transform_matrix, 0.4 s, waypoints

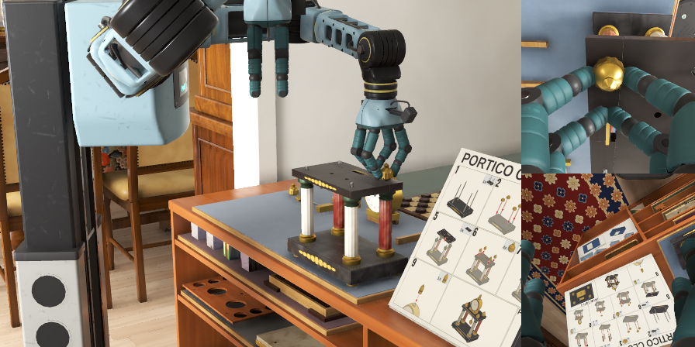R 268 -231 424, 0 0 -100, 0 100 0, 112, tips 19 -66 131, 19 66 131, -19 66 131, -19 -66 131. L 466 89 209, 0 0 -100, -85 -52 0, 17, tips 19 17 130, 19 -16 130, -19 -6 127, -19 5 127. Base. Camera 276 -1463 603, -2 97 -25, 100 1 -2
right matrix: -1.000 0.001 -0.002 0.268 0.001 1.000 0.000 -0.231 0.002 0.000 -1.000 0.424; gripper: 0.112; thumb: 0.019 -0.066 0.131; index: 0.019 0.066 0.131; middle: -0.019 0.066 0.131; ring: -0.019 -0.066 0.131
left matrix: 0.520 -0.854 -0.001 0.466 -0.854 -0.520 0.001 0.089 -0.001 0.000 -1.000 0.209; gripper: 0.017; thumb: 0.019 0.017 0.130; index: 0.019 -0.016 0.130; middle: -0.019 -0.006 0.127; ring: -0.019 0.005 0.127
base: 0.000 0.000 0.000

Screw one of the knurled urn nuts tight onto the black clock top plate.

right matrix: -1.000 0.000 -0.002 0.269 0.000 1.000 0.000 -0.232 0.002 0.000 -1.000 0.424
left matrix: -0.402 -0.916 -0.003 0.484 -0.916 0.402 0.002 0.089 -0.001 0.003 -1.000 0.209; gripper: 0.002; thumb: 0.019 0.002 0.124; index: 0.019 0.010 0.117; middle: -0.019 0.008 0.119; ring: -0.019 -0.009 0.119
